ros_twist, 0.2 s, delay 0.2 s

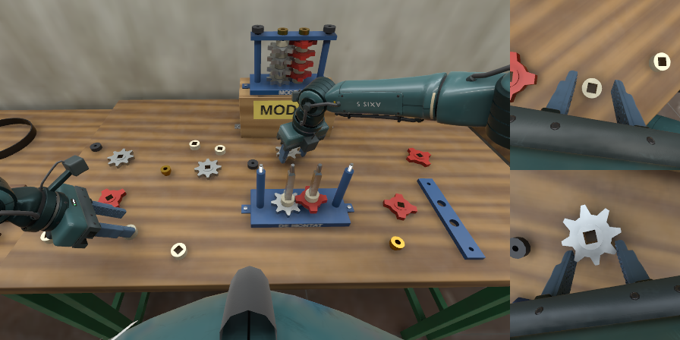R 601 -114 30, 24 10 -97, 40 -92 0, 53. L 386 264 47, 34 -46 -82, -80 -60 0, 47. Base. Camera 110 -2 480, 70 -1 -72, -2 -100 0

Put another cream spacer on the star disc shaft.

right_twist: {linear: {x: -0.170, y: 0.029, z: 0.220}, angular: {x: 0.00, y: 0.03, z: -0.52}}
right_gripper: {position: 0.043}
left_twist: {linear: {x: 0.000, y: 0.000, z: 0.000}, angular: {x: 0.00, y: 0.00, z: 0.00}}
left_gripper: {position: 0.047}
cmd_vel: {linear: {x: 0.000, y: 0.000}, angular: {z: 0.00}}
